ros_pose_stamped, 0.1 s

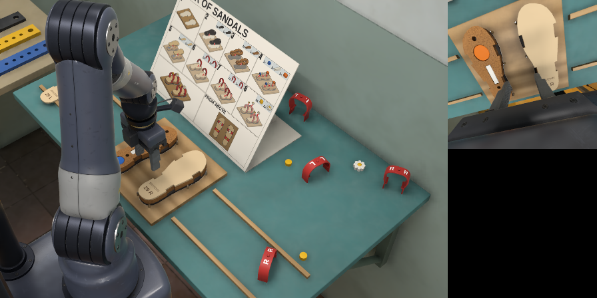R 313 195 75, 0 0 -100, 0 -100 0, 51. Base. Camera -180 -645 1176, 44 50 -75, 76 -65 0
pose: {position: {x: 0.3129, y: 0.1953, z: 0.0749}, orientation: {x: 1.000, y: -0.002, z: 0.002, w: 0.001}}
gripper: {position: 0.0514}
base: {forward: 0.0000, left: 0.0000, turn_left: 0.000}

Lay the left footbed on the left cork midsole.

pose: {position: {x: 0.3129, y: 0.2604, z: 0.0762}, orientation: {x: 1.000, y: -0.002, z: 0.001, w: 0.000}}
base: {forward: -0.0001, left: -0.0001, turn_left: 0.000}
